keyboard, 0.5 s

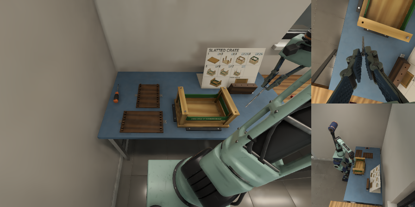R 487 352 373, 0 100 0, -54 0 84, 9. Base. Head 0 53. Camera 688, 0 79 61, 100 0 0

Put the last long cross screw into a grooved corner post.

> x9 B -5 44 0.0
